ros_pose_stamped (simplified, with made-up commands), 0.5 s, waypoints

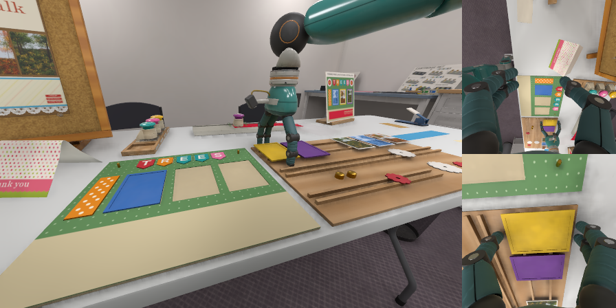R 511 -223 780, 0 0 -100, 100 1 0, 116, tips 0 -67 145, 12 66 146, -12 66 147. L 399 294 1045, 1 0 -100, 100 0 1, 67, tips 0 43 146, 12 -41 146, -12 -41 146. Base. Head -14 24. Camera 183 -23 929, 89 -23 -41, -25 -97 0
right_pose: {position: {x: 0.5109, y: -0.2228, z: 0.7804}, orientation: {x: -0.702, y: -0.712, z: 0.000, w: 0.000}}
right_gripper: {position: 0.1164}
right_thumb: {thumb_x: 0.0000, thumb_y: -0.0674, thumb_z: 0.1451}
right_index: {index_x: 0.0115, index_y: 0.0659, index_z: 0.1462}
right_middle: {middle_x: -0.0115, middle_y: 0.0663, middle_z: 0.1466}
left_pose: {position: {x: 0.3988, y: 0.2945, z: 1.0445}, orientation: {x: 0.708, y: 0.706, z: 0.002, w: 0.001}}
left_gripper: {position: 0.0670}
left_thumb: {thumb_x: 0.0000, thumb_y: 0.0427, thumb_z: 0.1457}
left_index: {index_x: 0.0115, index_y: -0.0413, index_z: 0.1463}
left_middle: {middle_x: -0.0115, middle_y: -0.0413, middle_z: 0.1464}
base: {forward: 0.0000, left: 0.0000, turn_left: 0.000}
head: {pan: -0.250, tilt: 0.419}

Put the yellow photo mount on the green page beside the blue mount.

right_pose: {position: {x: 0.5110, y: -0.2228, z: 0.7804}, orientation: {x: -0.702, y: -0.712, z: -0.002, w: -0.001}}
right_gripper: {position: 0.0918}
right_thumb: {thumb_x: 0.0000, thumb_y: -0.0551, thumb_z: 0.1457}
right_index: {index_x: 0.0115, index_y: 0.0559, index_z: 0.1463}
right_middle: {middle_x: -0.0115, middle_y: 0.0539, middle_z: 0.1466}
left_pose: {position: {x: 0.3987, y: 0.2945, z: 1.0446}, orientation: {x: 0.708, y: 0.706, z: 0.002, w: 0.001}}
left_gripper: {position: 0.0675}
left_thumb: {thumb_x: 0.0000, thumb_y: 0.0431, thumb_z: 0.1456}
left_index: {index_x: 0.0115, index_y: -0.0417, index_z: 0.1463}
left_middle: {middle_x: -0.0115, middle_y: -0.0416, middle_z: 0.1464}
base: {forward: 0.0000, left: -0.0001, turn_left: 0.000}
